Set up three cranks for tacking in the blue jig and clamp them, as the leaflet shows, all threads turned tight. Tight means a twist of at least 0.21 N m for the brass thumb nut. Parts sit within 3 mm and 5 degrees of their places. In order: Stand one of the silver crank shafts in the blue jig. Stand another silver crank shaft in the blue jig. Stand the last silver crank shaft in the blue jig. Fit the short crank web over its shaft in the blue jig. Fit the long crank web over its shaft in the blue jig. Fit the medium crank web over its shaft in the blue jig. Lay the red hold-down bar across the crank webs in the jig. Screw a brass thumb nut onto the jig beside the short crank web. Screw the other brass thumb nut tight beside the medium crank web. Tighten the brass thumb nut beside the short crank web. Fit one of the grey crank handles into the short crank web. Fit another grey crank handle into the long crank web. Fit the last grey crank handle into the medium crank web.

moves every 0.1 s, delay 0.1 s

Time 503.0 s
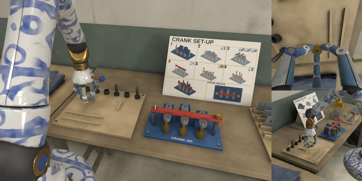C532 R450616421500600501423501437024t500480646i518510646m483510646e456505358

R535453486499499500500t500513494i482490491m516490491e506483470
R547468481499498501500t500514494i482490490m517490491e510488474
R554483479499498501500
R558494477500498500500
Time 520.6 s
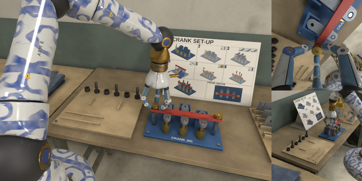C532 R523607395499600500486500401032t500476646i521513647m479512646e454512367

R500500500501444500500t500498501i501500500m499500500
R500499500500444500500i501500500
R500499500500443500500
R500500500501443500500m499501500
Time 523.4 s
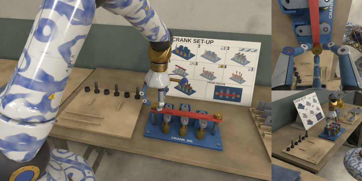C532 R523607395499600500428499431035t500474647i522513647m477513646e482502339

hold
hold
hold
hold
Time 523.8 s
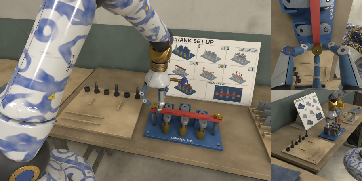C532 R523607395499600500428499431035t500474647i522513647m477513646e482502339

hold
hold
hold
R500499499t500505500i496497500m503498500
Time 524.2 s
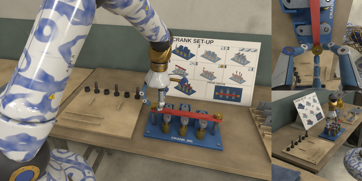C532 R523607395499600500428499431035t500474647i522513647m477513646e482502339

hold
Rt500505500i496497500m503498501
Rt500504500i496498500m503498501
R499500500500501500500t500501500i499500500m504498500
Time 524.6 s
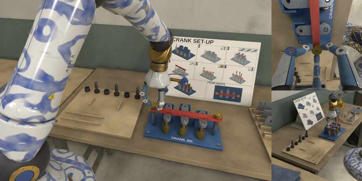C532 R523607395499600500428499431028t500479647i519510647m480512647e482502339

R499500500500505500500t500504498i495497498m504497498
R500500500500523500500t500509496i488493494m510494495
R500500500500544500500i488494494m509495495
R500500500499555500500
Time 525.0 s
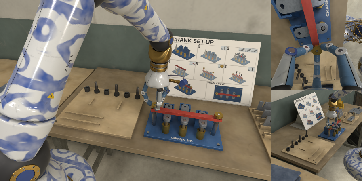C532 R523607395499600500414499450024t500480647i518509647m482511646e482502339

R500499500499556500500t500510496i488494494m509494495
R500499500499556500500t500511495i486493493m511493494
R500499500499556500500i485492492m512492493
R500500500499557500500t500512495
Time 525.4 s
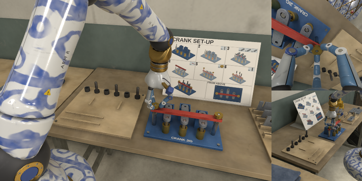C532 R523607395499600500405499530024t500481646i518509646m483511646e478501342

R499499500499557499500i484492492
R500499500499556499500m512491494
R500499500500556500500
R500499500500556500500e489501510
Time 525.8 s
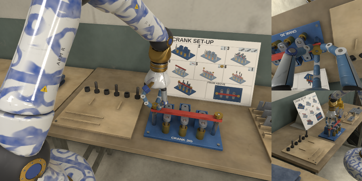C532 R523607395499600500458500591024t500481647i518509646m483510646e475502345

R500499500499556500500
R500499501499557500500
R500500500499557500500
R500500500499556499500t500511495i486493493m511493495
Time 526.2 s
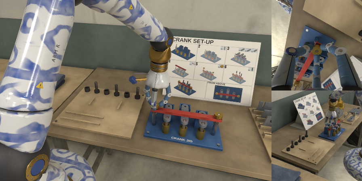C532 R523607395499600500540500592024t500480647i517509646m482510646e471502349

R500500500499556499500
R500499500500556500500
R500500500500556500500
R500500500499557500500
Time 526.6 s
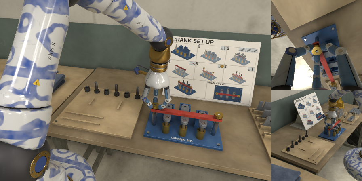C532 R523607395499600500595501532024t500481647i517509646m482510646e467503353

R500499500499557500500
R500500500499556500500t500510495i487493493m510493494
R500500499499556500500
R500500499499556499500e487508514
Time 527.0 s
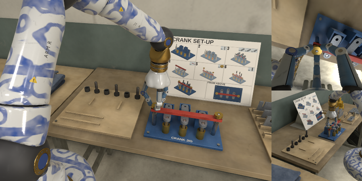C532 R523607395499600500587501451024t500481646i517510646m482510646e463505357

R500500499499556499500t500512495i485492493m512492494
R500499500499557500500t500514494i483491491m514491493
R500499500499557500500t500515493i482490490m515490492
R500500500499556500500
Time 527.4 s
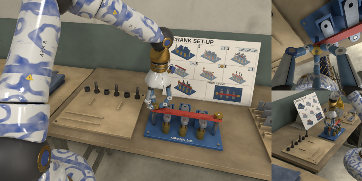C532 R523607395499600500522500402024t500481646i517509646m482510646e458509363

R499499499499556500500
R500499500499556500500t500514493
R500499500499553500500t500514494i483491491m514490493
R499499500500533499500
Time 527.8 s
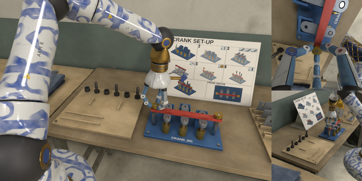C532 R523607395499600500443499418023t500481646i517509646m482510646e453514368

R499500500500512500500
hold
R500499500t500513494i484491492m513491493
Rt500510495i487493493m510493494
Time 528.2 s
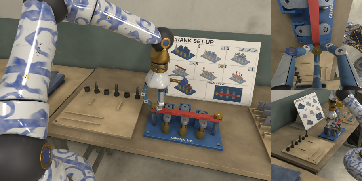C532 R523607395499600500427499431023t500481646i517509646m482510646e452516370

Rt500509496i488494494m509494495
Rt500504498i495497498m504498498
Rt500499500i501500500m500500501
Rm499500500
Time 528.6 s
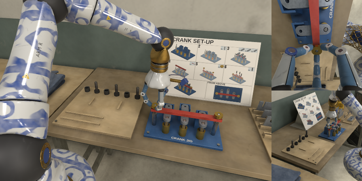C532 R523607395499600500428499431025t500480646i518510646m482511646e452516370

R500500500500497500500t500499500i501501500m499501500e498502502
R500500500500479500500t500498500i501501500m498501500
R500500500500458500500t500496500i503502500m497502500
R500500500501446500500m498501500
